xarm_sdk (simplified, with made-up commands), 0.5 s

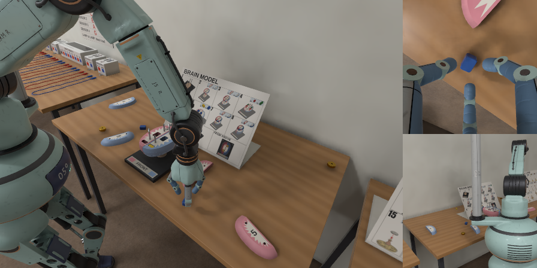R 480 -116 44, 0 0 -100, 85 -53 0, 41, tips 0 -29 146, 24 14 146, -25 14 147. Base. Camera 437 -564 598, 14 80 -58, 99 -14 4
arm.set_servo_cartesian([479.8, -116.0, 43.9, -179.9, -0.1, 58.1])
arm.set_gripper_position(246)
arm.move_thumb(0.0, -29.0, 146.3)
arm.move_index(24.5, 14.2, 146.1)
arm.move_middle(-24.6, 14.1, 146.5)
base.move(0.0, 0.0, 0.0)

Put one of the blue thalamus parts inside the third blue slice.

arm.set_servo_cartesian([480.2, -116.4, 18.6, -179.9, -0.1, 60.1])
arm.set_gripper_position(247)
arm.move_thumb(0.0, -29.1, 146.3)
arm.move_index(24.6, 14.3, 146.1)
arm.move_middle(-24.6, 14.1, 146.3)
